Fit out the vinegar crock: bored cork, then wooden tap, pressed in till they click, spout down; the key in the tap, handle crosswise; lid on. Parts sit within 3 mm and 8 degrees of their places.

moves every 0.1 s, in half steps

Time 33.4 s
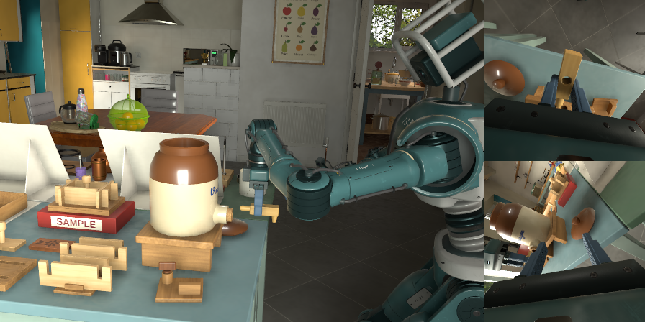C515 R540611586404524487508570571065e631602657 L518609535500600500489500401023e538572464

L498502496
L496506494
L494510490
L493514488498502498500
L489514487
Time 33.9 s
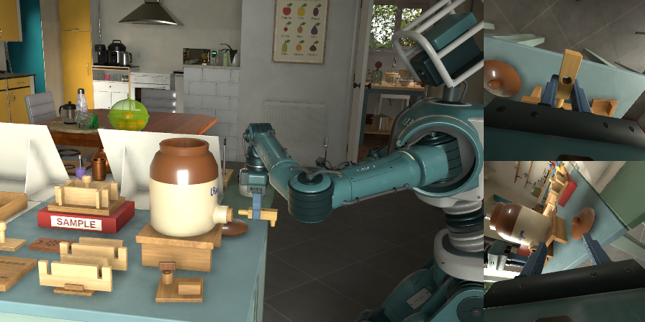C515 R540611586404524487508570571065e631602657 L517612533501600500488500401023e539572463

L484512489
L482508493
L480504499
L478500501
L478498503
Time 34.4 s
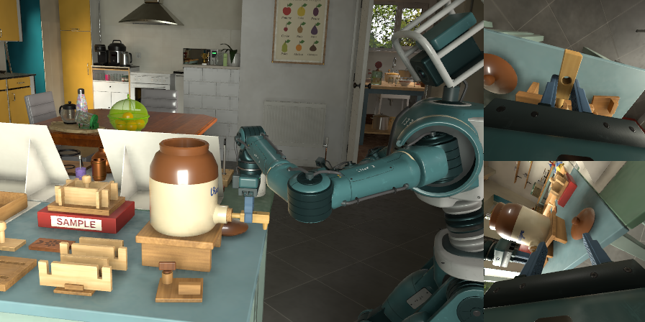C515 R540611586404524487508570571065e631602657 L511613532501600500488500401023e539573463

L476500503
L476500503
L476500503
L476500503
L480500501
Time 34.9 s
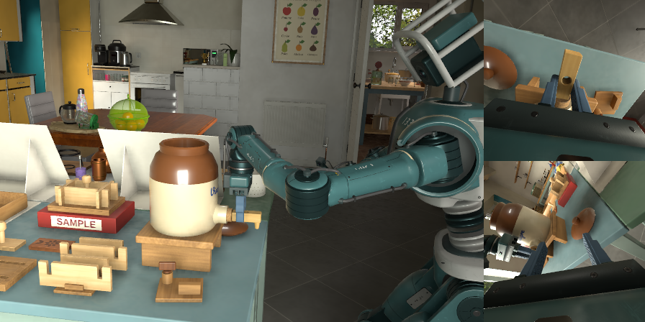C515 R540611586404524487508570571065e631602657 L506613533502600499487499401023e537572466

L476500503
L478500501502500504500
L478500501
hold
hold
L492500502
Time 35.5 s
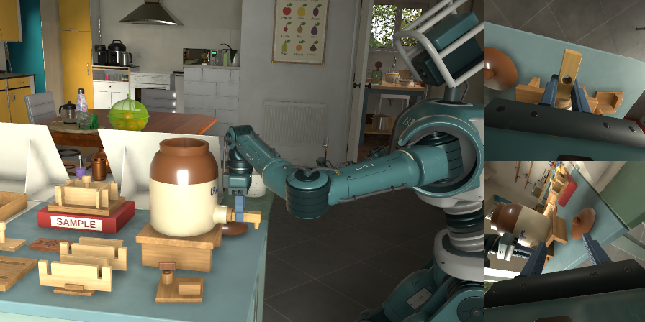C515 R540611586404524487508570571065e631602657 L506613533503600499486499401023e537572467

L504500500
L506500500
hold
L506500500
hold
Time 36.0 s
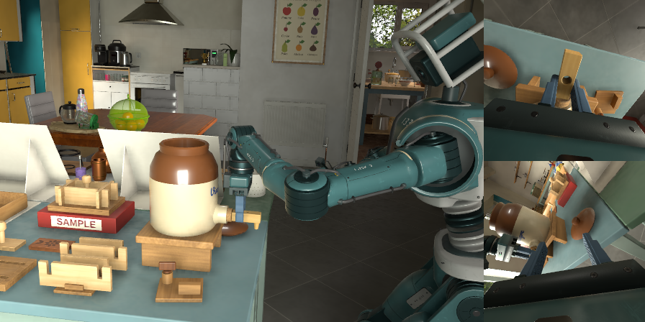C515 R539611586404524487508570571065e631602657 L506613533501600500487500401023e538573466

L500500500500500500500
hold
L502500500
hold
L500500500
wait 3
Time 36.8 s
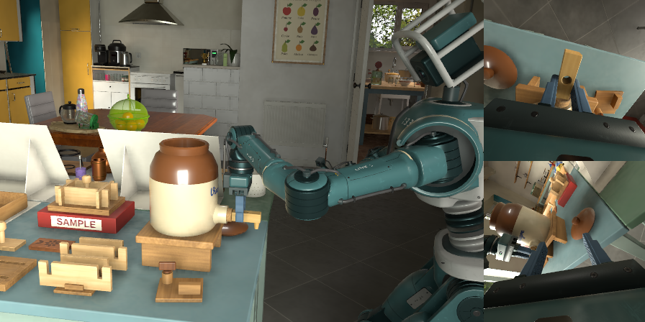C515 R540611586404524487508570571065e631602657 L506613533501600499487500401023e538573466

L500500500500500500513
hold
hold
hold
hold
L502496500
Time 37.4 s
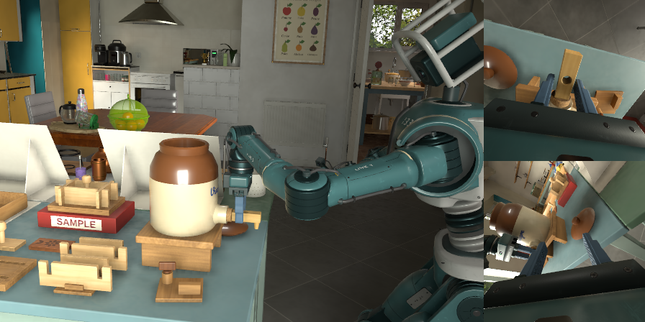C515 R540611586404524487508570571065e631602657 L506613533501600499487500401036e538573466

L504492500
L504480500
L502468500502500500500
L498454494502498500500e496472496
L495440484500496500500e497450488
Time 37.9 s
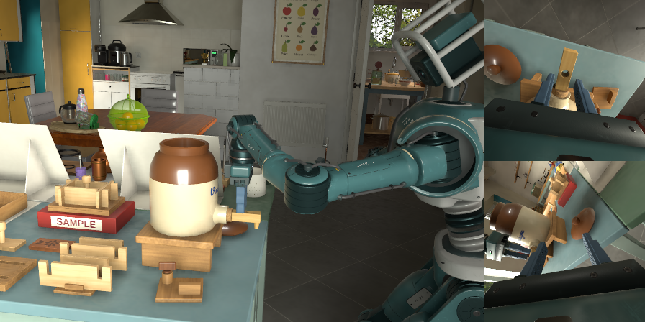C515 R540611586404524487508570571065e631602657 L506605532501600500488500401036e537569465

L484438461500494500500e503438470
L469448433500494500500
L456462410500492500500
L446478403500492500500
L440494405500490500500
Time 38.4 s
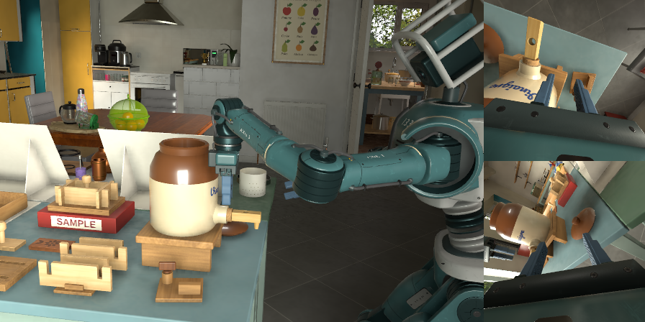C515 R540611586404524487508570571065e631602657 L496594511501600500495500400036e540560455

L434508411500490500500
L427524423500492500500
L423538438498492502500e496498510
L424552459498492502500
L427562479500492502500
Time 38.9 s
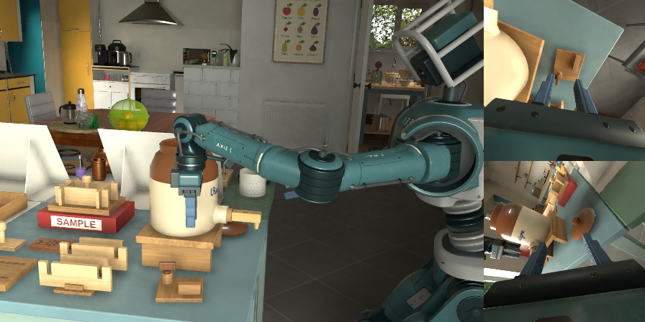C515 R540611586404524487508570571065e631601657 L476603494501600501503501400036e540560455

L434566497
L444562509498496502500
L457552516
L471540517
L483524513
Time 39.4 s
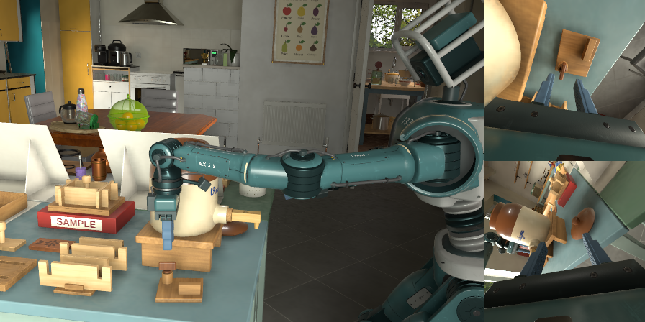C515 R540611586404524487508570571065e631602657 L464617497501600500506500400036e535564471

L494510508
hold
hold
L500502500500500500496
L500512500
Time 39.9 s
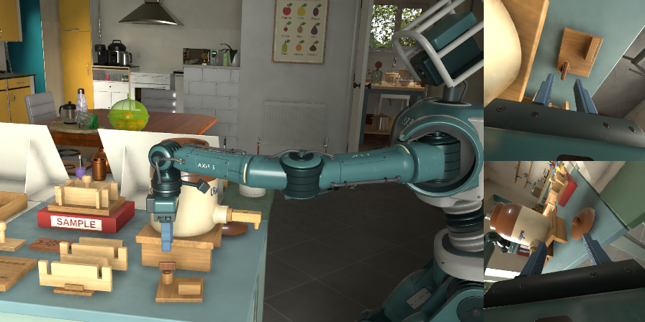C515 R540611586404524487508570571065e631601657 L463618497501600500505500400032e534564473

L500526500
L500542500500498500500
L500554500
L500550500
L502538500500500500468
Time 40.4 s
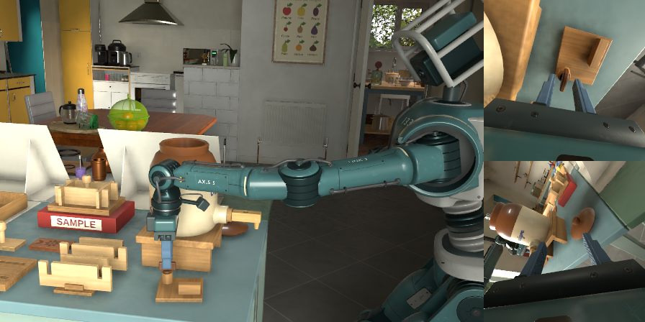C515 R540611586404524487508570571065e631601657 L463629497501600500506500400028e535569474

L500520500
L500508500
hold
hold
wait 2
L500496500
